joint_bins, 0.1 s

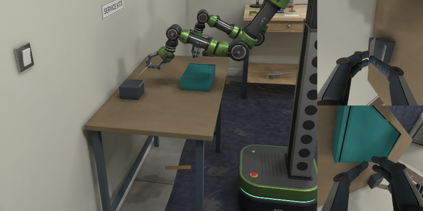R joints -8 11 107 -2 -101 -102, 546 -74 954, 3 61 -79, -44 72 54, 7, tips 0 -12 146, 12 11 146, -12 12 146. L joints -2 26 84 0 -95 1, 759 201 973, 82 -2 -57, -57 0 -82, 0, tips 0 5 144, 12 -8 146, -12 -8 146. Torso joints 657. Base. Camera 270 1984 1596, 22 -88 -43, -97 -22 -4

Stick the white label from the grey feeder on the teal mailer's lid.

128 128 128 128 128 128 15 128 128 128 128 128 128 128 128 128 121 120 140 126 124 134 0 128 128 128 128 128 128 128 128 128 128 128 128 128
